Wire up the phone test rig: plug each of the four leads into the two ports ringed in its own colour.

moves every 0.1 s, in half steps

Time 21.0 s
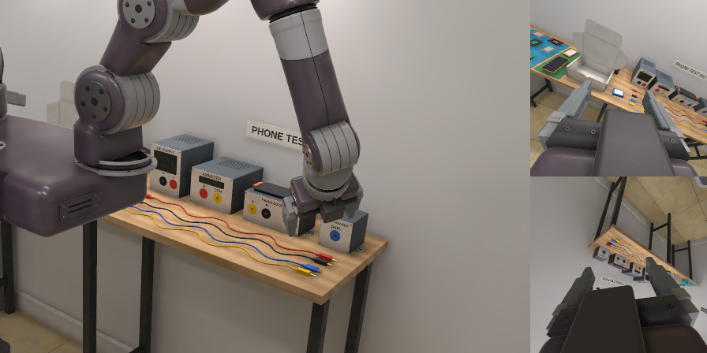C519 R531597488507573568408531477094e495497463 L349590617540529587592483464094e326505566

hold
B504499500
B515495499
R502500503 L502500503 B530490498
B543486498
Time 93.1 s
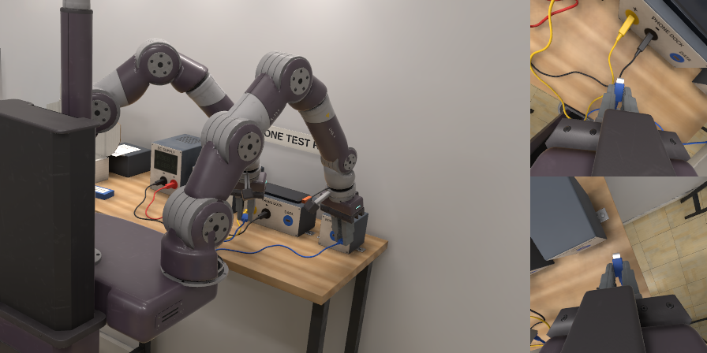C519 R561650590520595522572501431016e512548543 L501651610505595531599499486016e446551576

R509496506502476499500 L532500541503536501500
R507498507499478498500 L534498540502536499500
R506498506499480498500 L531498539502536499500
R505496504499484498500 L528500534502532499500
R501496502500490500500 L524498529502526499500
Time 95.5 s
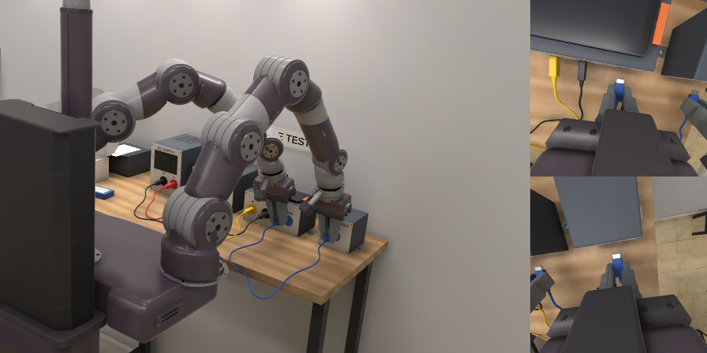C519 R553654599514596525585501448016e512550549 L523656618520595525584496446016e456563584

R507516524 L513514520
R510504522 L509504521
R511496519 L508496519
R512494521 L509496521
R517496529 L514498524
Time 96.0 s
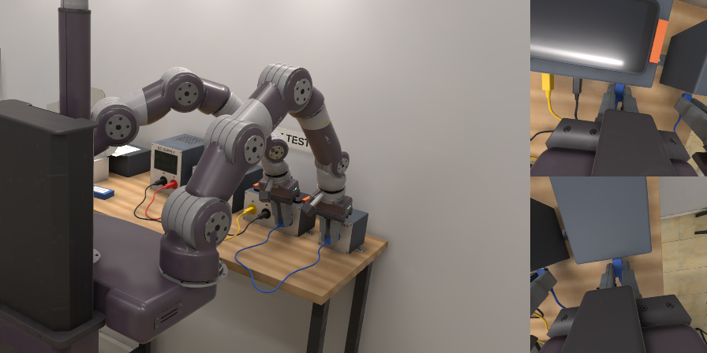C519 R554656603512597523585502448016e514555553 L525658622521595523584495446016e459568587

R521496534 L516498528
R522496536 L516498528
hold
L512498521505500497500
hold
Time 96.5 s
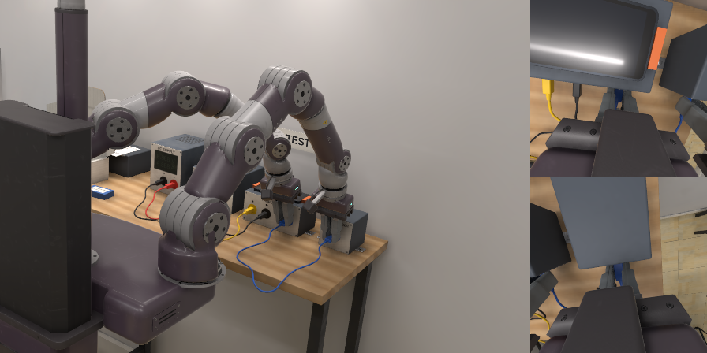C519 R555656604512597522585502448016e515556554 L526657623520596522584495446016e460570588

hold
R508500512505500497500 L511498519
R499500498 L509498518
R490498485503500498500 L508498516
R485492474502500499500 L507500514
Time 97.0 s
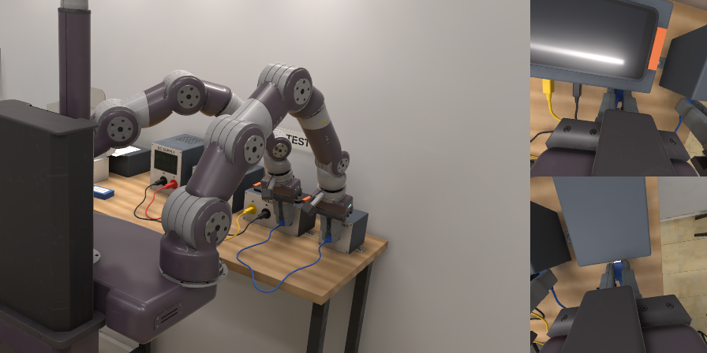C519 R554656603513596525585502448016e514554552 L526657623519596521584495446016e459569588

R492480474507502496500 L505500511
R504472478512500492500 L504498509
R527476475508500494500 L502498506
R545484470502500496500 L501498504
R543490471 L499498503
